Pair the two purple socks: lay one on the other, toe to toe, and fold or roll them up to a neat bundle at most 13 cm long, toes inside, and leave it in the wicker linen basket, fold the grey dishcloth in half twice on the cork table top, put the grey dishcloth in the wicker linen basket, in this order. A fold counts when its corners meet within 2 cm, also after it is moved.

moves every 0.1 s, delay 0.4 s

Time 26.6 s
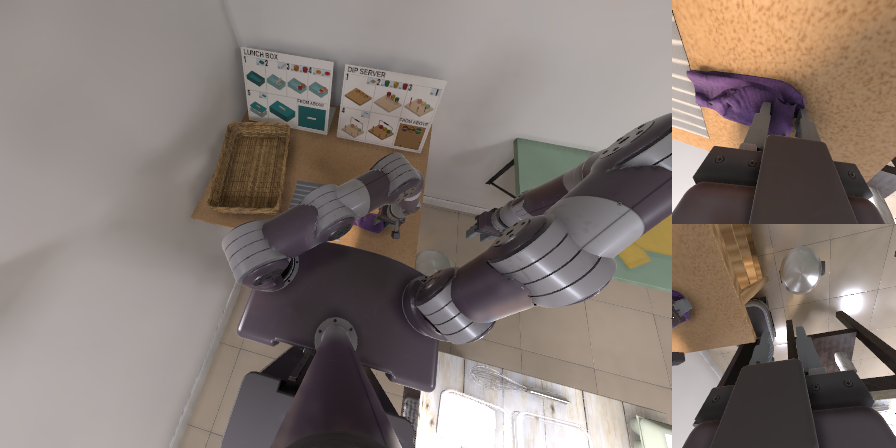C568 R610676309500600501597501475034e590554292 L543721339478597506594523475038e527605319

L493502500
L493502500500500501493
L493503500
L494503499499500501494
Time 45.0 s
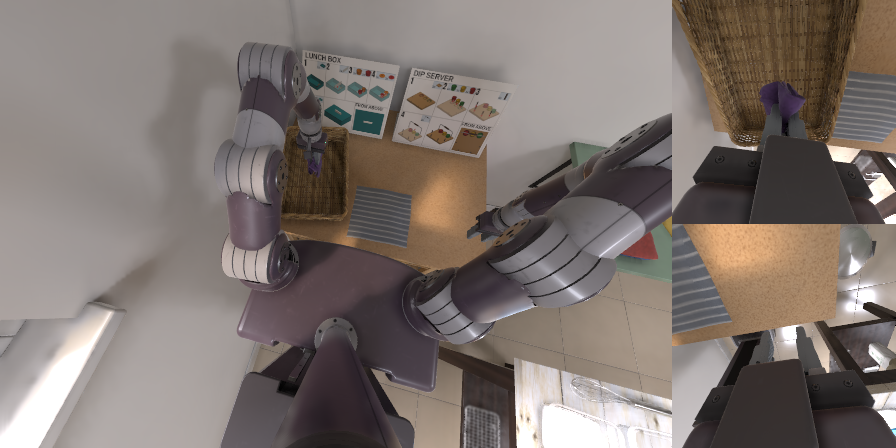C568 R610675308500600500597500475034e591553291 L476677388500600499597500474012e469566343

L495543514
L503546503
L511546496502499503500
L518543494503499505500
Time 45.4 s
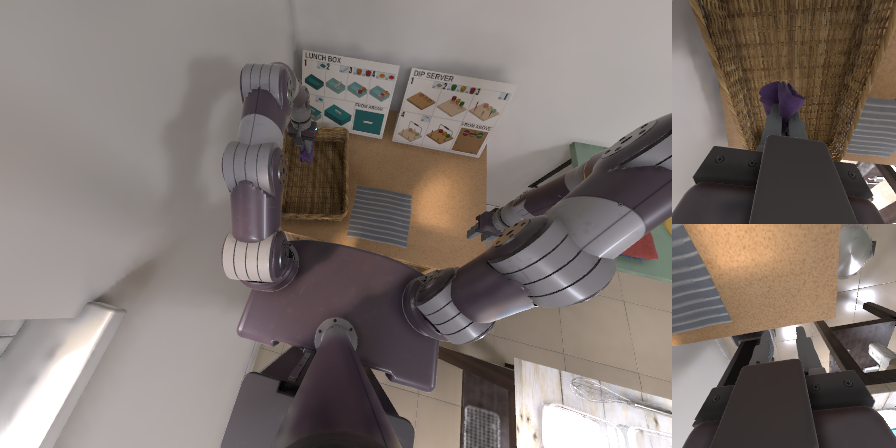C568 R610675308500600500597500475034e591553291 L467684404500600499597500474012e464579351

L523535493503500506500
L524528493503501506500
L521520493502500506500
L516512494502500504500
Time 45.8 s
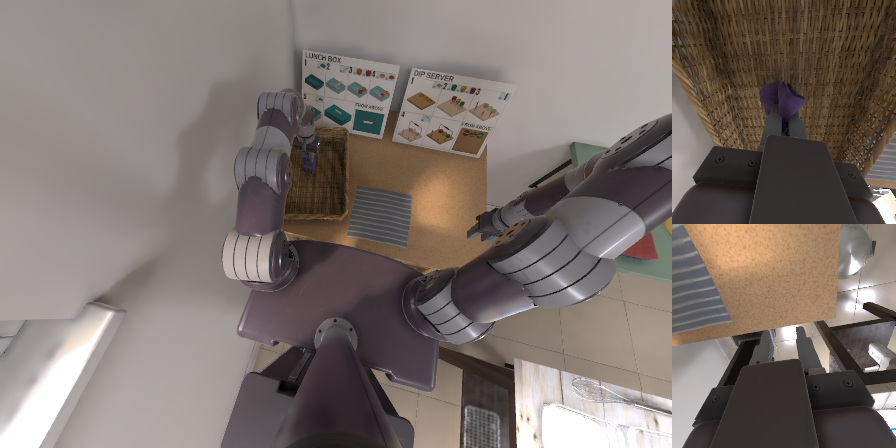C568 R611675308500600500597500475034e591553290 L469704406497600500597503475012e465597356

L509506496501500502500
hold
hold
hold
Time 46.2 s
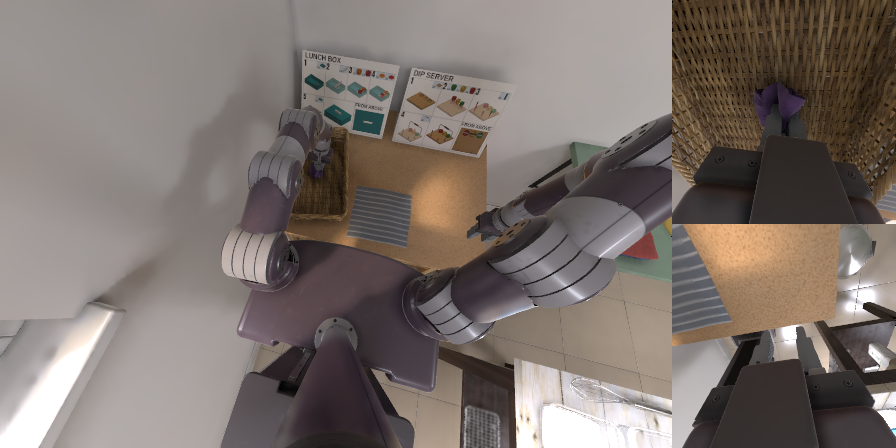C568 R610675308500600500597500475034e590553290 L478715403488599503596513475012e474607355

R495502503500495500510 L500500499500500499526
R491504507500490500500 L502498498
R489505509500488500500 L504494498
R487506509500486500500 L506490498
R485507511500484500500 L507482497499500498500
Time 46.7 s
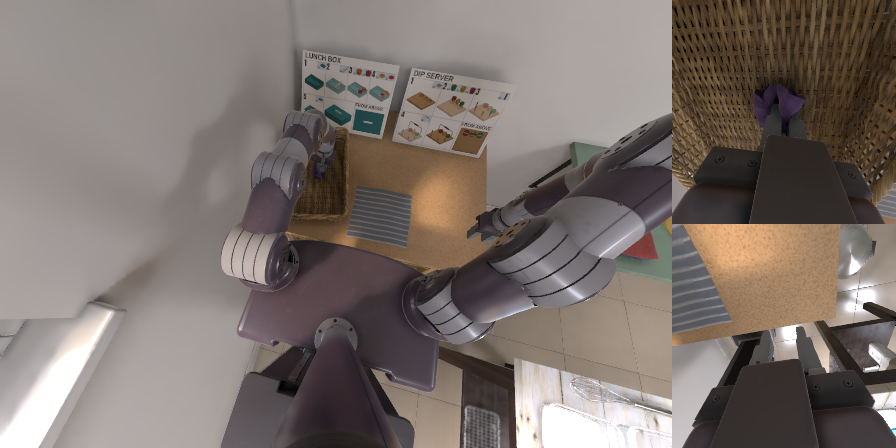C568 R610675308500600500597500475034e591553291 L480716403486599504596514475012e477609355

R484508513500482500500 L506472497499500496500
R483509513501481500500 L502463498498500494500
R482510514501480500500 L498457500498500493500
R482509515501480499500 L494454501498500493500
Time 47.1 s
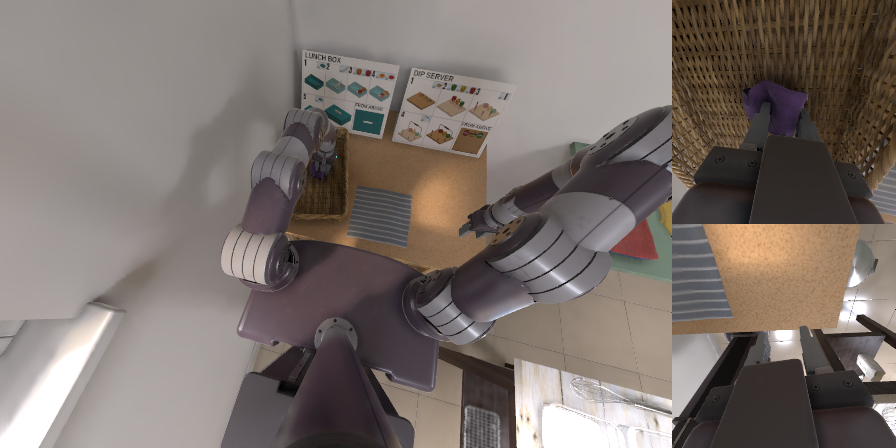C568 R606678312500600500600500493044e589555294 L482714402487599504596513475038e478606354

R481509514500480500500 L493457499498502494500
R481510515500480500500 L503473488498511497500
R482510515500480500500 L514491476499521499500
R483510515501479500500 L522498469499528500500
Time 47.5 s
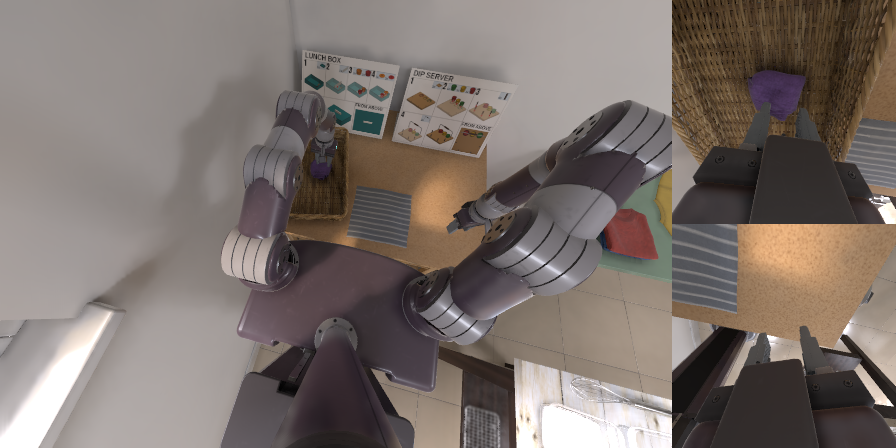C568 R599682318500600500598500522044e586559301 L484699402495600502597505475038e475592353

R483510514501480500500 L525499466499531500500
R482510514500480500500 L526500464500532500500
R482509515500480500500 L525500464500532500500
R481509515501480500500 L524500465499532500500
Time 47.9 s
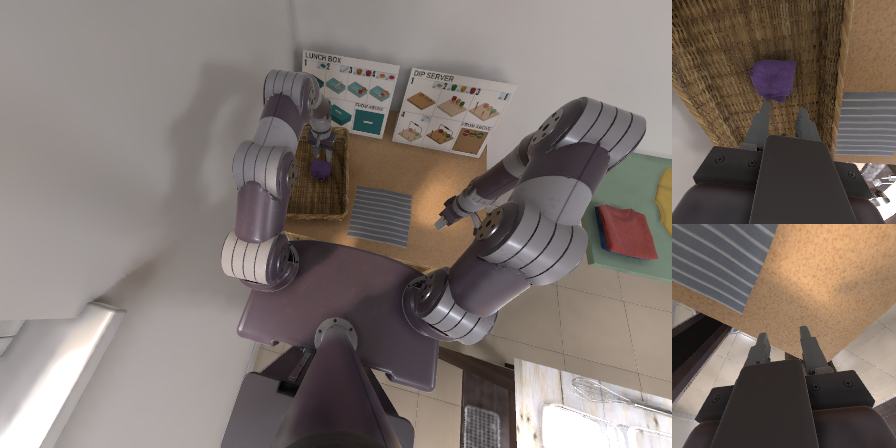C568 R592687325500600499586500551044e581563308 L485688397500600501591500459038e475580349

R481511515501480500500 L525500465499532500500
R481513514500480500500 L525500465499532499500
R481514514500480500500 L525501465499532499500
R481516514501482500500 L526505466500531500500
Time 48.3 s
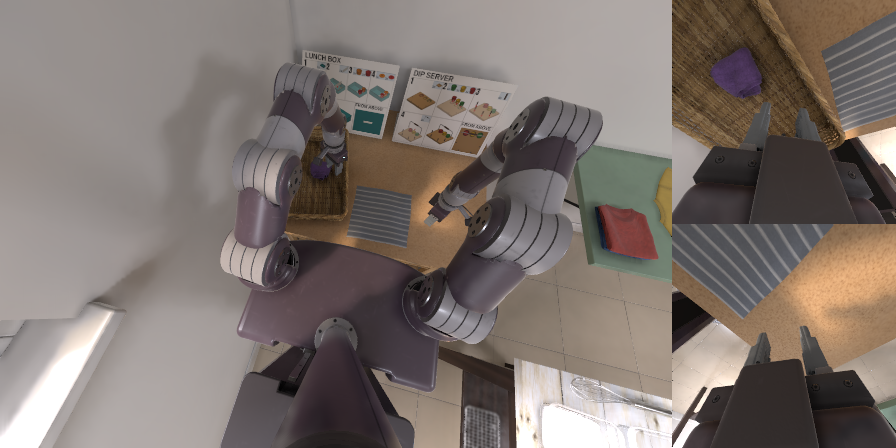C568 R584691332500600499567500575044e575568314 L496688383500600501562501421038e482574343

R481517513501484500500 L526513466500530500500
R483520509500488500500 L524525472499524499500
R486521506500493500500 L521536480499515499500
R489520504501496500500 L516541489500508500500
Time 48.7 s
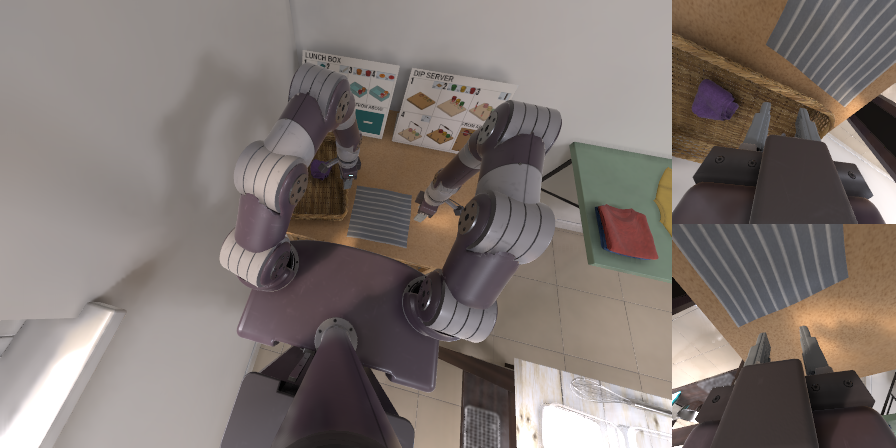C568 R576697339501600499540500591044e569574320 L508689367500600500517500401038e491571337

R491518502 L511540494
R492515501 L507533497
R493511501500500500500 L504523498
R496506500 L502512499
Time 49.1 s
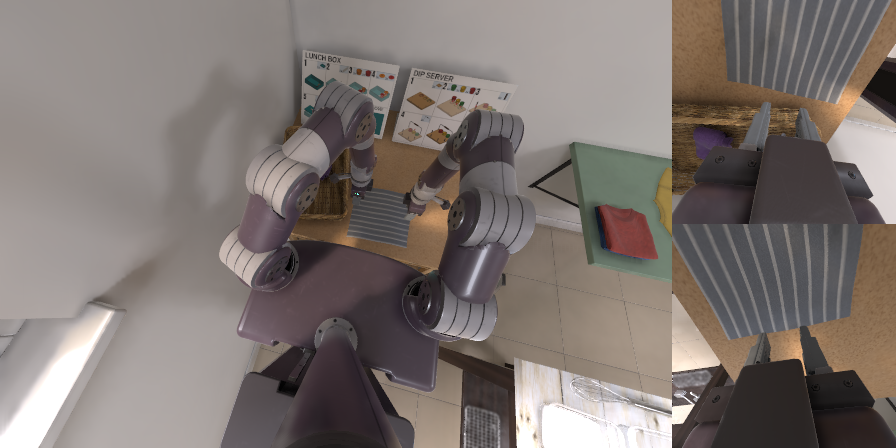C568 R569706344501600499523500597044e564582325 L519699356500600500481500402038e501578333

hold
hold
hold
R501505497500501500500 L501506499500501499506
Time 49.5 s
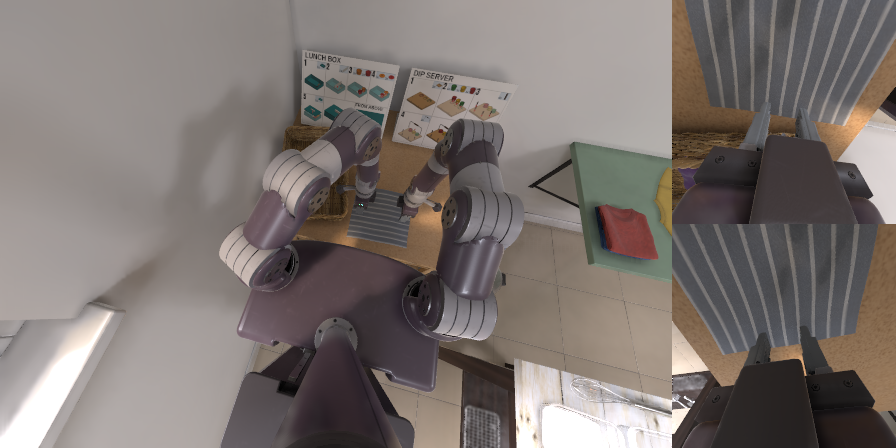C568 R565714345501600500521500598044e562589327 L522714354499600500479500402038e506592334

R502512496500502500500 L502513499500502499500
R502515496 L502515500500502500500
R502514497501501500500 L502513500
R501510498 L501510499
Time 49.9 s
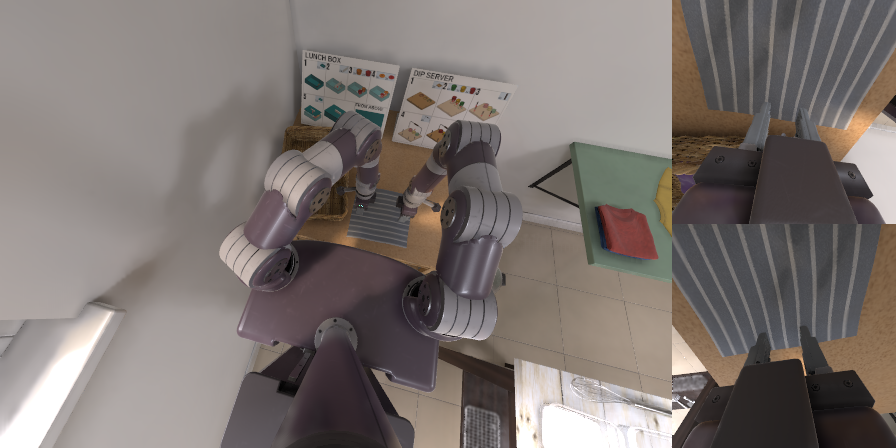C568 R565714345501600500521500598044e562590327 L523715354500600500479500402038e506593334

R499507499 L500507499
R499504499500500500500 L499504499
hold
hold
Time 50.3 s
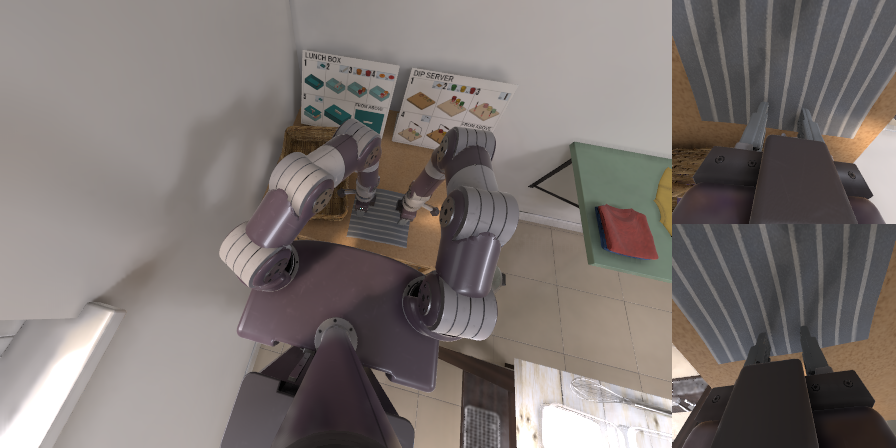C568 R566720344500600500523500597044e563595328 L524721354500600500477500403044e507599335

R499502500500500500493 L499503499500500500493
L499502499
R499502501501501500493 L499502499500500500493
hold
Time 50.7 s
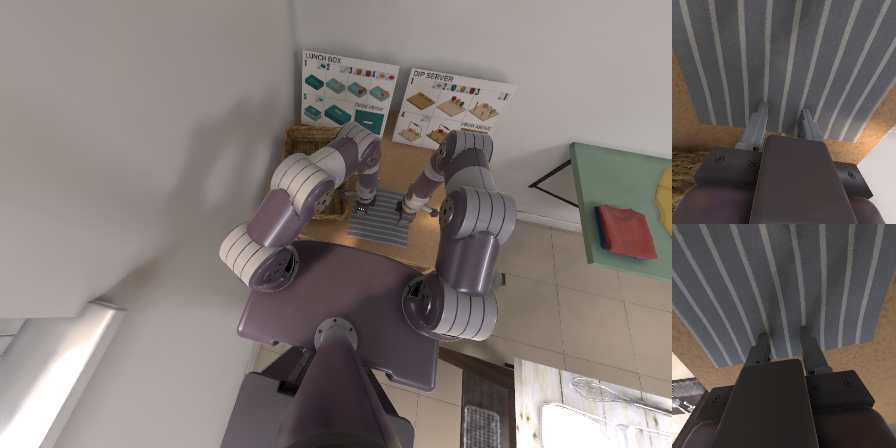C568 R567722344500600500523500597044e563597329 L524722355500600500477500403044e508600336

R500502500501500500493 L499502499500500500493
hold
R500502501501500500493 L499502499500500500493
hold
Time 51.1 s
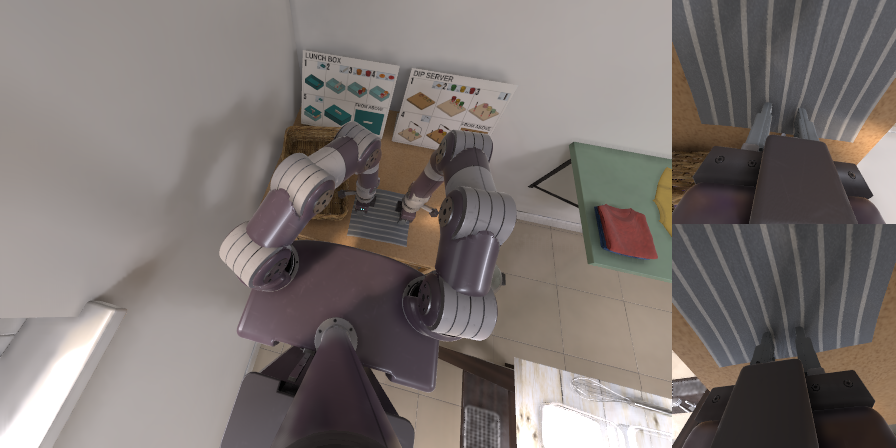C568 R566722344500600499524500597032e563597329 L524722355500600500477500403035e508600336

R500502501501500500493 L499502500500500500493
hold
R500502501500500499494 L499502500500500500493
hold
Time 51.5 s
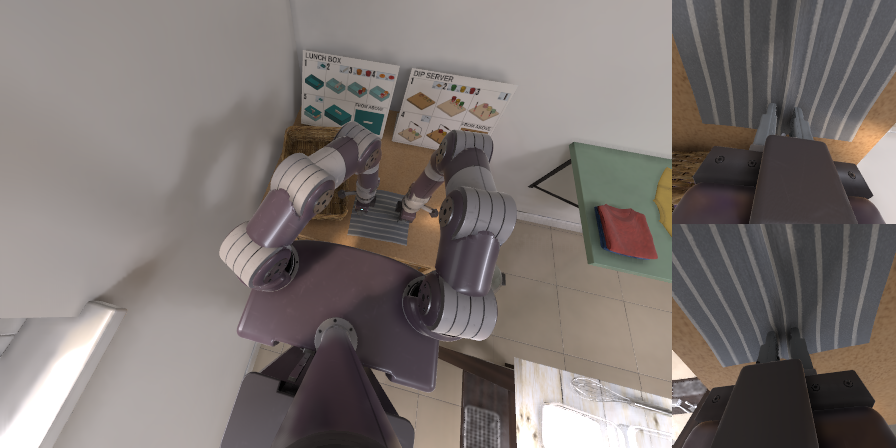C568 R566722344500600500524500597020e564597329 L524722355500600500477500403023e508600336

R500502501501500500497 L499502499500500500496
hold
R500502499500500500497 L499502499500500500497
hold
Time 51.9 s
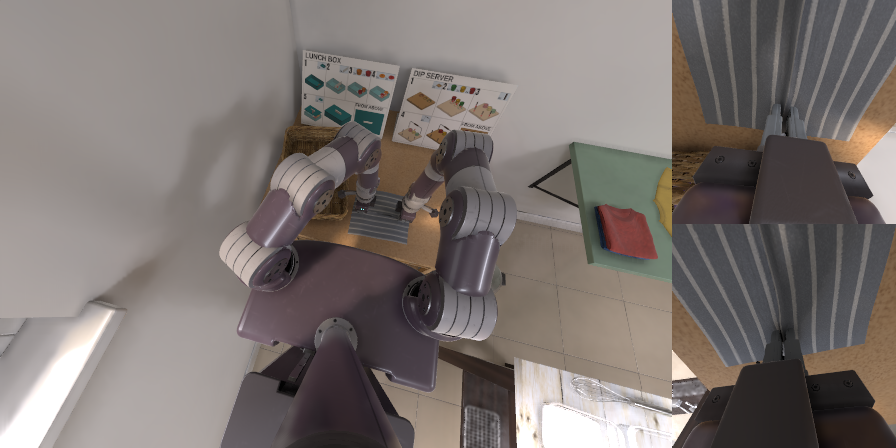C568 R566722344500600499524501597008e563597329 L524722355500600500477500403011e508600336

hold
R500491498 L499492497
R500480496 L500480495
R500468490 L501467490
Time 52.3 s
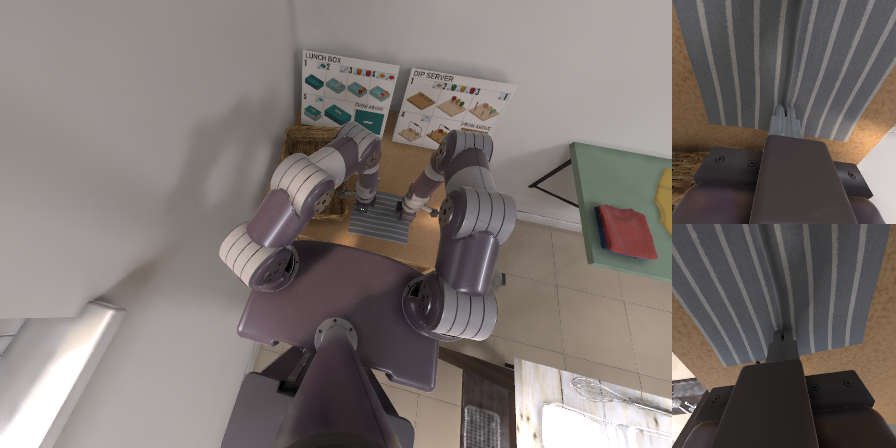C568 R567722344500600500524500597002e563597329 L524722355500600500477501403002e508600335

R500461482 L500461483
R501460474 L500460474
R502462468 L501462467
R503467463 L502466463
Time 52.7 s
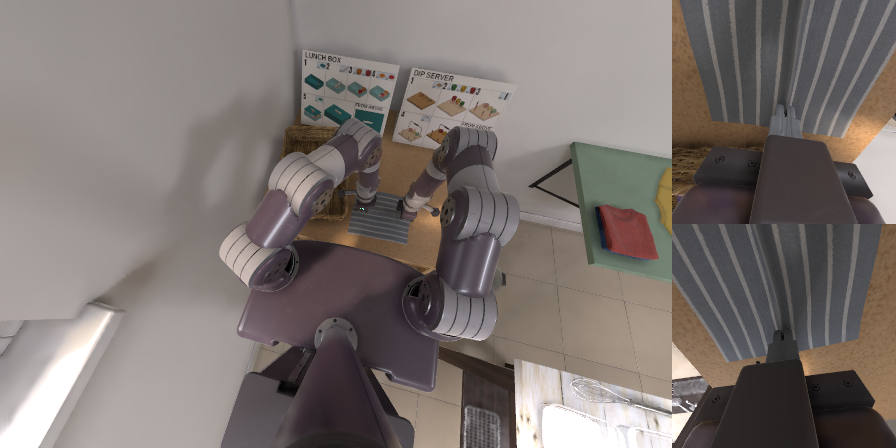C568 R566718343500600500524500597002e563593327 L524718353500600500477501403002e507596333

R503472459 L503471460
R503478457 L503478457
R503484457 L503484458
R502489465 L502490465
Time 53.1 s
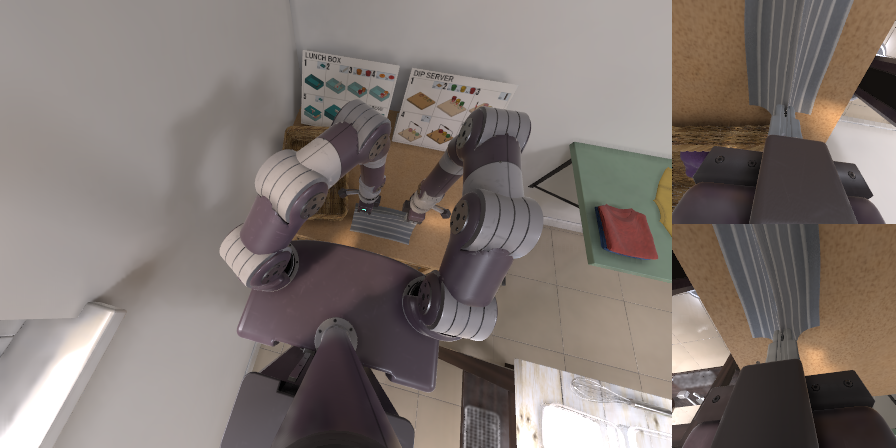C568 R567701333500600501524499597002e564576321 L525702343501600501477501403002e508579326

R501493474 L501494473
R500497486e503498495 L500497485e506496493
R500499495
hold
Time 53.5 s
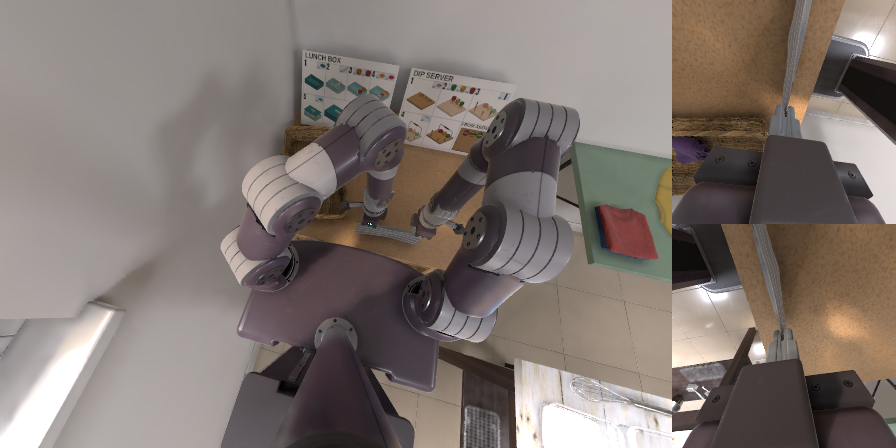C568 R569692315500600500524500597002e567565311 L526691326501600501477501403002e510568314

hold
hold
hold
hold
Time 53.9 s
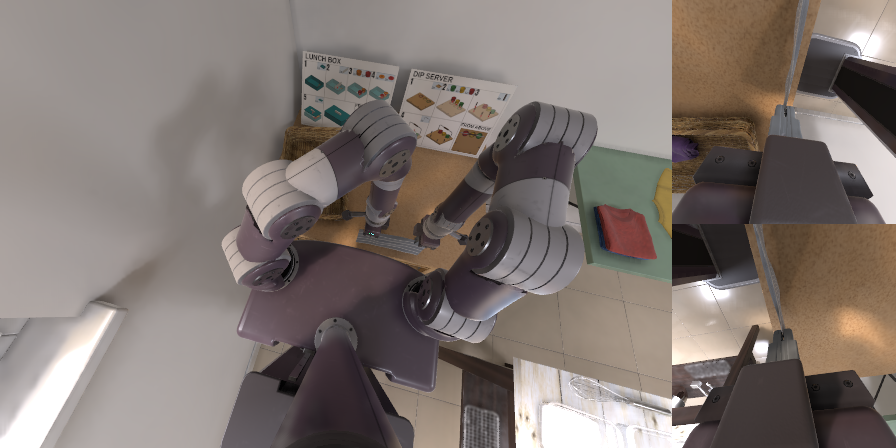C568 R569691309500600500524500597002e569564308 L527691319500600500477500403002e512566310

hold
hold
hold
hold
